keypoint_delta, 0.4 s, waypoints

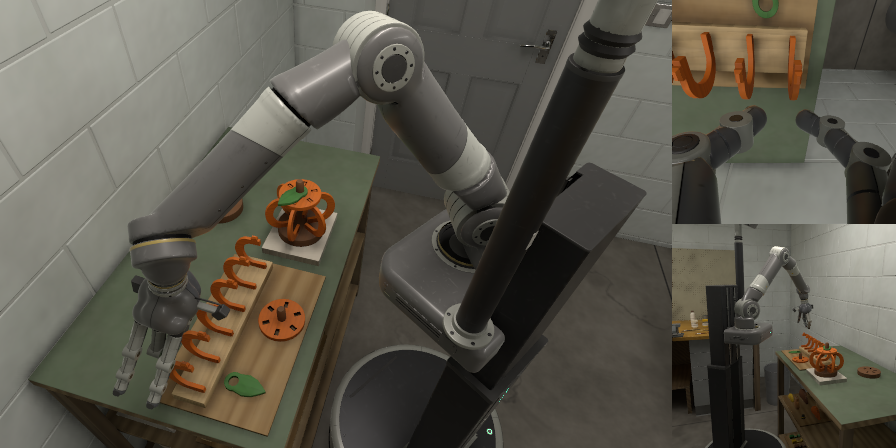R -276 753 418, -16 99 0, -27 -4 -96, 27, tips 0 -29 176, 30 121 160, 0 22 178, -30 121 160. Base. Camera 971, 3 72 69, 100 -4 0

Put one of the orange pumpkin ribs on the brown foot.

R494532484491499479504500517t500508499i500502498m500492497r500502498 B500500500
